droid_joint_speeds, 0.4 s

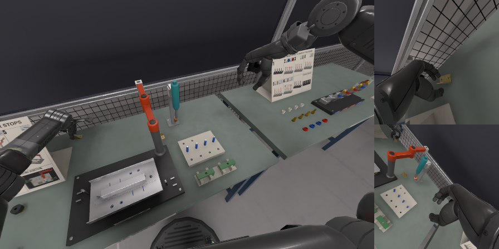R joints 116 68 -92 105 103 -72 4, 450 -284 372, 0 0 -100, 82 57 0, 34, tips 15 23 125, 24 71 126, 6 72 126, -10 40 66, -21 39 59. L joints 62 41 -66 44 37 -52 28, 621 527 36, -11 32 -94, -95 -33 0, 30, tips 15 -24 124, 23 -69 125, 6 -69 125, -10 -40 66, -22 -39 59. Torso joints 372. Base. Head -9 47. Camera 72 -12 614, 67 -11 -73, -15 -99 0

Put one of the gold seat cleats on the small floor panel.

[0.00, 0.00, 0.00, 0.00, 0.00, 0.00, 0.00, 0.65, 0.000, 0.000, 0.000, 0.000, 0.000, 0.000, 0.000, 0.000, 0.000, 0.000, 0.000, 0.000, 0.000, 0.000, 0.000, -0.02, -0.03, 0.00, -0.07, -0.01, 0.05, 0.00, 0.68, 0.000, 0.000, 0.000, 0.000, 0.000, 0.000, 0.000, 0.000, 0.000, 0.000, 0.000, 0.000, 0.000, 0.000, 0.000, 0.000, 0.000, 0.000, 0.000, 0.00, 0.00]
